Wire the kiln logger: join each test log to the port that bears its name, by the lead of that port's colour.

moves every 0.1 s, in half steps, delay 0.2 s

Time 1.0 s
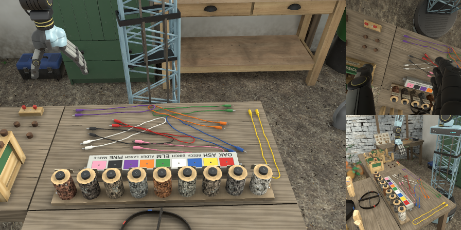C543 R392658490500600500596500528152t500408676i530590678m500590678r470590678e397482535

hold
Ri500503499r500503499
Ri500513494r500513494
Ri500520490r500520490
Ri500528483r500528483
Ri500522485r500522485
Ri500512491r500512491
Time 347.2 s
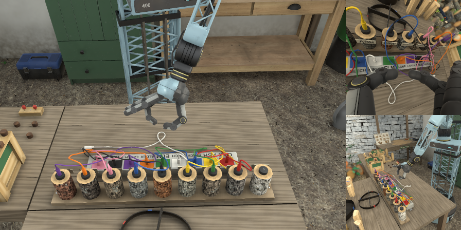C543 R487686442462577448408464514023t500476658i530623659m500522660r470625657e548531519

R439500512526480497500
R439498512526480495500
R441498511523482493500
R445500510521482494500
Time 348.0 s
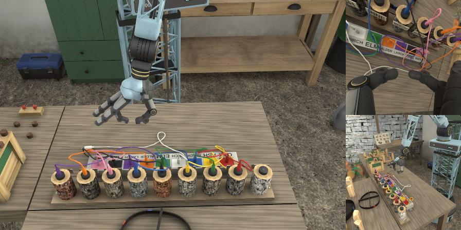C543 R460687447479593471408471474023t500476658i530623659m500522660r470625657e500515505

R445506510519480492500
R445508510517480493500
R445506510516480491500e410506499
R441510513516478491500
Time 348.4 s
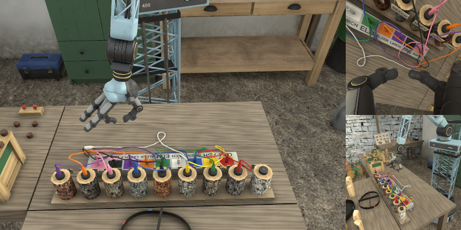C543 R449688450487597482412480457023t500476658i530623659m500522660r470625657e478513503

R423518516519470492500e405520496
R404528520519464492500e402532493
R392540521513462494500e398540494
R386552525507462496500e389548497
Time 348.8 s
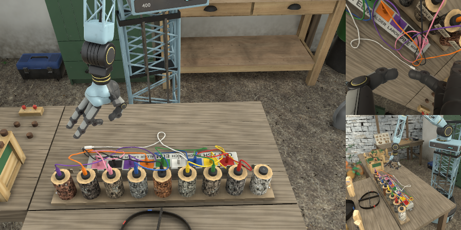C543 R434691453494600493422491438023t500476658i530623659m500522660r470625657e458516503

R395566524502470499500e394558495
R414576519500482500500
R449568511500492500500
R481550506
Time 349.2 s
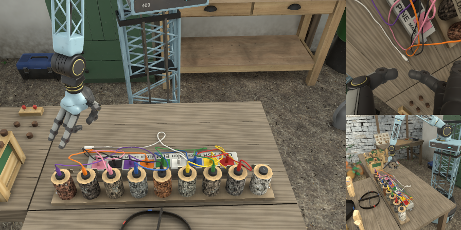C543 R414701457498600497438497422023t500476658i530623659m500522660r470625657e436526501

R499526502
R502510501499500502500
hold
R500500500
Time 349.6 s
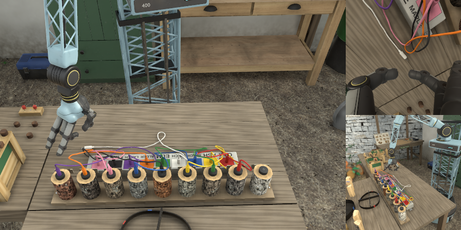C543 R407713459499600497441497420023t500476658i530623659m500522660r470625657e428536499

Rt500499500m500501500
R501506496t500497500m500503500
R500516494501500504500
R501530489505500509500t500498500
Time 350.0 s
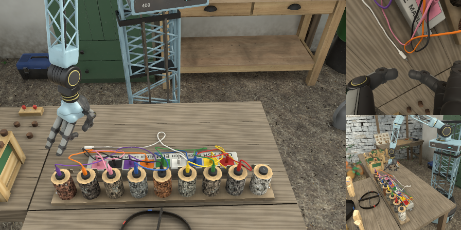C543 R407713459498600497441496420023t500476658i530623659m500522660r470625657e428536499

R503542489506500515500
R503548489505500517500
R502550493504500515500
R501546496503500510500
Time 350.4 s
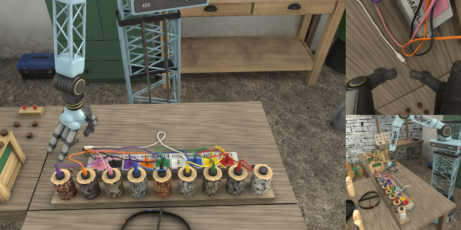C543 R407720457491600500441495419028t500473658i530623659m500525660r470625657e436542492

R499542498502500506500
R500530500
R502520501
R501508504
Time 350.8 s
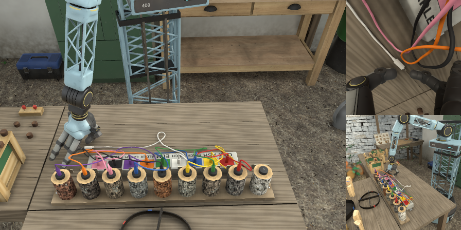C543 R407730456485599503441493419028t500473658i530623659m500525660r470625657e446552485

R503504512
R507500517
R509500518
R509500518500498500500
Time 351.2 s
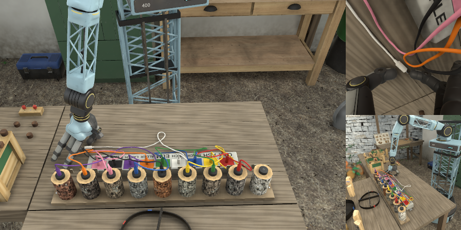C543 R407732457484599502441493419028t500473658i530623659m500525660r470625657e446554484

R507500517500496500500
R507498517500496500500
R508500519500496500500t500502500i500502498m500499500
R508500519500494500500t500501500
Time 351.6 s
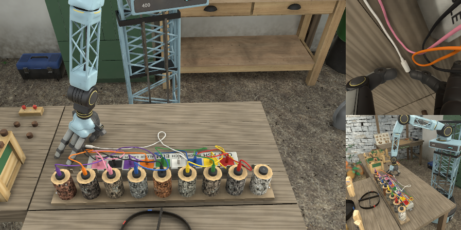C543 R409732461484599502443492418028t500473658i530623659m500525660r470625657e447553484

R506500519t500505498i500500499m500493497r500497502
R504500520500496500500t500502500i500502498m500498500r500501500
R503500518500496500500t500503499i500502498m500495498r500500501
R502500514t500498501i500505496m500501501r500502499
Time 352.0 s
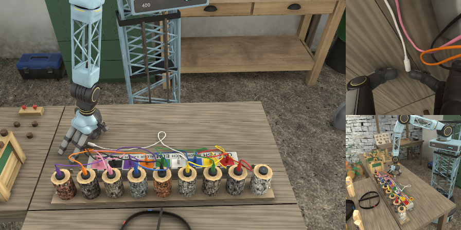C543 R410732465484599501445492417022t500476657i530621661m500522659r470623658e446552485

R500500506502498499500t500501500i500504496m500498500
Rt500499501i500504496m500502502
Ri500502498m500501501
hold
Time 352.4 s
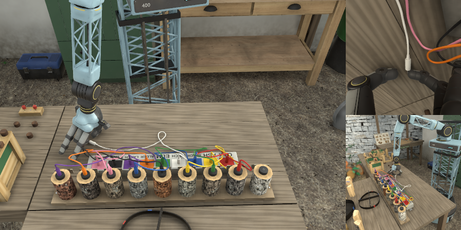C543 R411732467484599501447493415021t500476657i530623658m500520659r470625657e446551485

hold
hold
R499500488500502500500
R500500477500504500500
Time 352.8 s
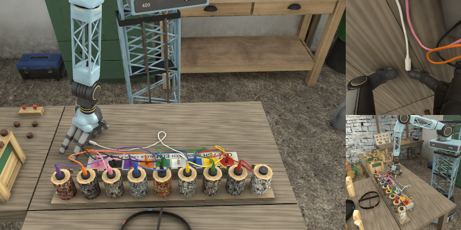C543 R411732467484599502447493415022t500476658i530625657m500521660r470625657e446551485

R506500477
R513500486
R516498491
R516500491
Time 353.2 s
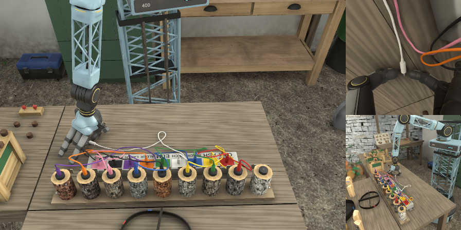C543 R411732464484599502446493416022t500476658i530625657m500521660r470625657e447552484

R512504492
R507506496
hold
hold
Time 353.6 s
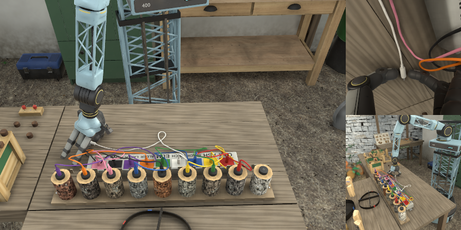C543 R414732462484599502446493416022t500476657i530625657m500521660r470625657e450553483

R503502497498484501500t500500501
R505502496498470501500t500501501m500498500
R504502499500478500500t500504501m500495500
R502502499500492500500t500504501
Rm500495500
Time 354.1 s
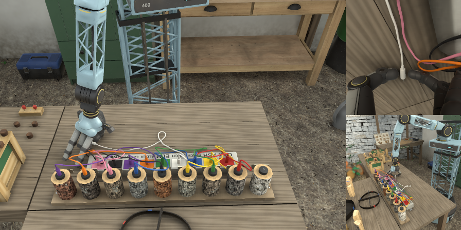C543 R415732462484599500453493412021t500477657i530625657m500521660r470625657e449552484

Rt500503500m500495500
Rt500503500m500495500
Rt500503500m500495500
Rt500500501m500501500
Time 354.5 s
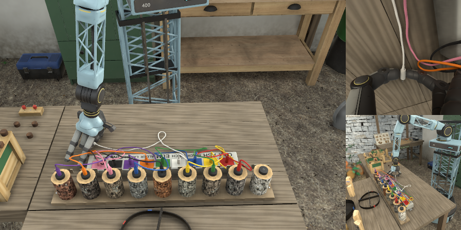C543 R415732462485599499458493409011t500481658i530625657m500515660r470625657e449552484

R498502501t500506496i500497503m500488493r500498501
Rt500513492i500493506m500477485r500495504
Rt500511494i500493506m500481489r500493506
Rt500508496i500493505m500486493r500492506
